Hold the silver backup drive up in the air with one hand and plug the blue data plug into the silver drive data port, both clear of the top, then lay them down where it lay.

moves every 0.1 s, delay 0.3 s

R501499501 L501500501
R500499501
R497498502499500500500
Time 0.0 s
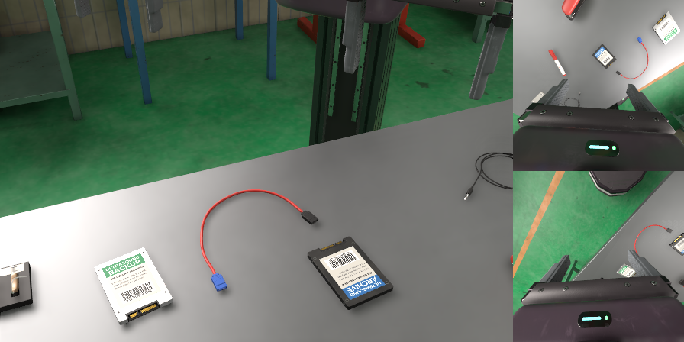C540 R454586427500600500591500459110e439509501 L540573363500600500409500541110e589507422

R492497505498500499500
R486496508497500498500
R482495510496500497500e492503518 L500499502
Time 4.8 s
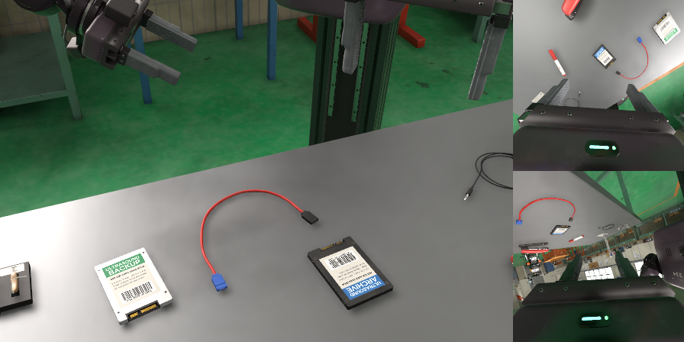C540 R478599420589545489521482596055e417576504 L539573363500600500409500541110e589507422

R507513480484480510500e523458461
R506514480484480511500e528461462
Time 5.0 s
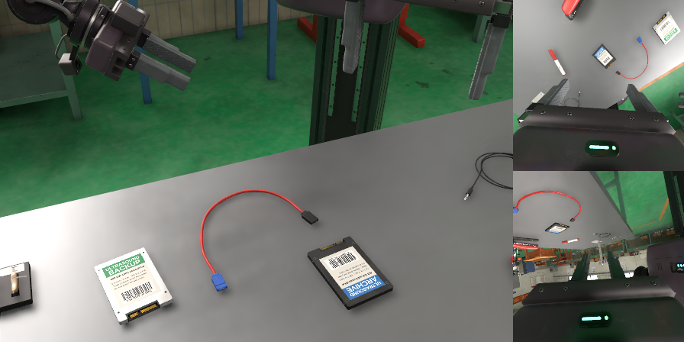C540 R479602415586551497506495600032e419569494 L539573364500600500409500541110e589507422

R505514480484479511500e532468462
R505514479484479511500e534476464
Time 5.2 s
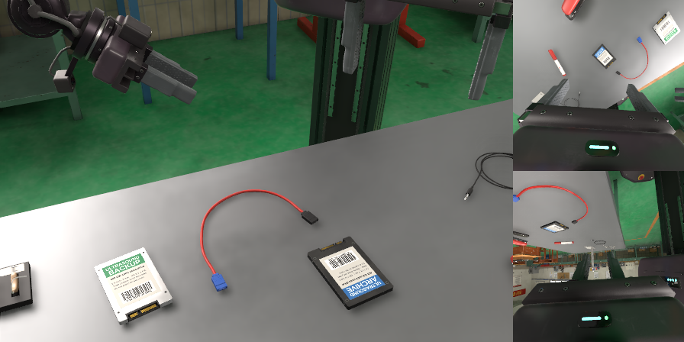C540 R480605411582557505490507599032e422560485 L539573363500600500409500541110e589507422

R506514478485480511500e534481468
R506514478485480510500e535486471
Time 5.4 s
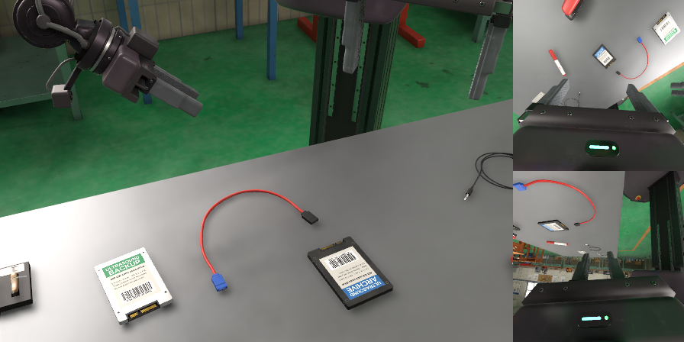C540 R482608406576564510474517595032e428551477 L539573363500600500409500541110e589507422

R505513478484479510500e535492473
R505513478484479510500
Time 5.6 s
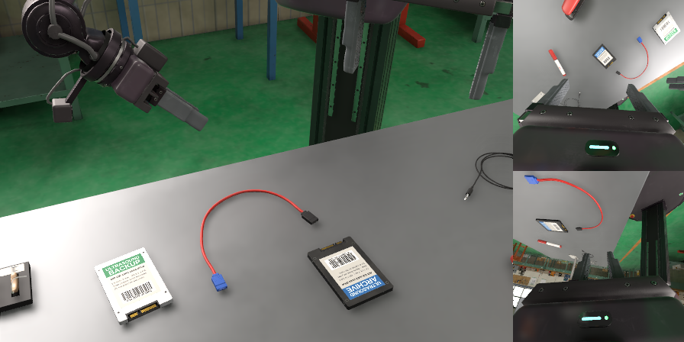C540 R483611401569571513457525587032e435545470 L540573363500600500409500541110e589507422

R505513478484479510500
R505513478484479510500
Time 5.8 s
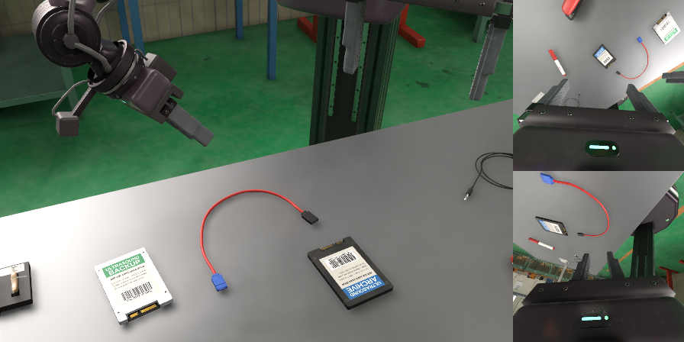C540 R484615396561578515442531576032e442542464 L540573363500600500409500541110e589507422

R505513477484479511500
R505513477484480511500
